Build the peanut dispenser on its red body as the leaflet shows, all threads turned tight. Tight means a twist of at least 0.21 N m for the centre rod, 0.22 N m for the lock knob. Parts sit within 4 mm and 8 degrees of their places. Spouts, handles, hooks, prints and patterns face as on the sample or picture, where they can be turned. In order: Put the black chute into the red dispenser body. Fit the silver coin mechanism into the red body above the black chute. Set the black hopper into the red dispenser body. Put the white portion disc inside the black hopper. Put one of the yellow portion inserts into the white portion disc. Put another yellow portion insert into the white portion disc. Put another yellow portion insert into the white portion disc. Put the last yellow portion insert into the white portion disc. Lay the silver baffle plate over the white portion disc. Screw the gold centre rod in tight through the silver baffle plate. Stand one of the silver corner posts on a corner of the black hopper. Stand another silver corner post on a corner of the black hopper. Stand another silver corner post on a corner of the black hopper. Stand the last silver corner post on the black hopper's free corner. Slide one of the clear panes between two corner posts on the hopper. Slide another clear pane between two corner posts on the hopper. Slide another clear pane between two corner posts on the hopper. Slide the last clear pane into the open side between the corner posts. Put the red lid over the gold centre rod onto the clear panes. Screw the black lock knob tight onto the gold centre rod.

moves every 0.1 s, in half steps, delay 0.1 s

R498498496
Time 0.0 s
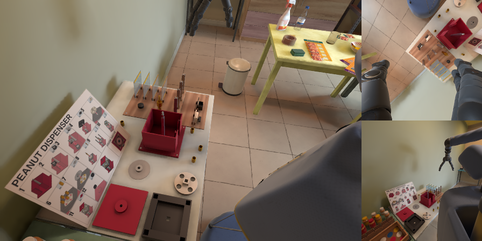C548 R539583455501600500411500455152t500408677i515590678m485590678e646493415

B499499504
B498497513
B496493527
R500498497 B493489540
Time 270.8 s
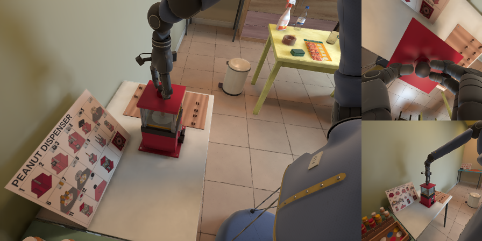C548 R494623402501600500452500588033t500471659i515527660m485527660e603491411

R501498496500476500500
hold
hold
R501498499500504500500t500503500i500497500m500497500e495510517
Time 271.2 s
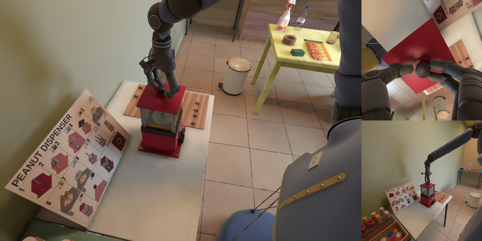C548 R494623402501600500436500577033t500471659i515527660m485527660e603491411

R503500497500508500500t500505500i500495500m500495500e494514527
R501500499500518500500i500495500e491520540
R501500499500534500500t500504500i500495500m500495500e487530556
R500498497500564500500t500503500i500501500m500495500e482546579
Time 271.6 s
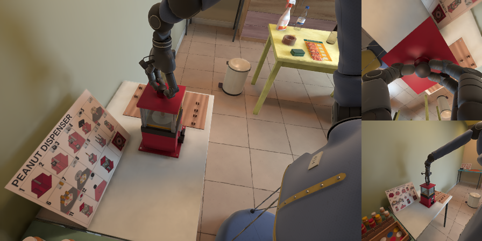C548 R494623402501600500442500581026t500475659i515523660m485524660e603493416

R500498497501590499500t500498500i500501500m500495500
R500500497501602499500t500500498i500497499m500499499
R500498494501604499500t500503497i500494498m500499498
R500498494500602500500t500507496i500493497m500498497
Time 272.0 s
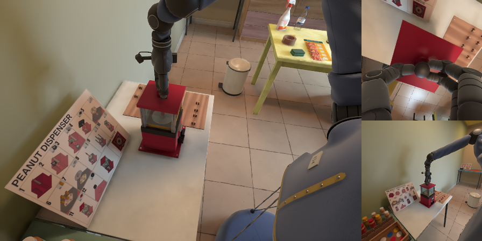C548 R494623402501600500497500600025t500474659i515523660m485520660e600500429

R500498497500602500500i500494498m500496498
R500498497500602500500t500507498i500494498m500495499
R499498499501604499500m500496499e484528529
R500498500501602499500
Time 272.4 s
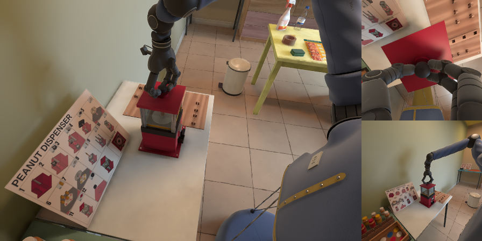C548 R494624402500600500567500574023t500475658i515522660m485520659e598507438

R500498500500602500500i500494498
R500498500500602500500e489528527
R501498501500602500500
R503498500501602499500
